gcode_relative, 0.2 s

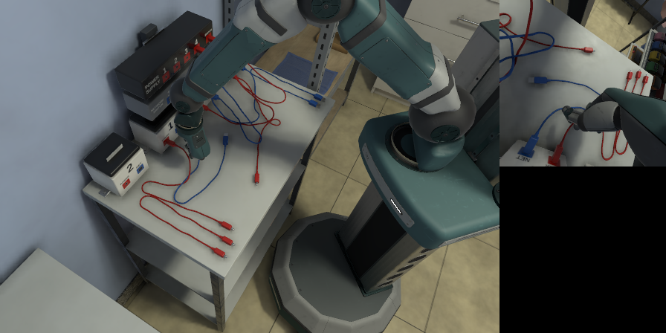R 530 -265 69, 31 -55 -77, -33 70 -63, 0, tips 54 51 114, 20 44 120, 5 40 64. Base. Camera 574 335 841, -20 -53 -82, -96 29 5

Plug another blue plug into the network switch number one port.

G91 G1 X-28.1 Y-1.6 Z-1.8 A0.8 B1.1 C-16.4 S0.0
M100 (thumb) -1.8 0.8 -0.3
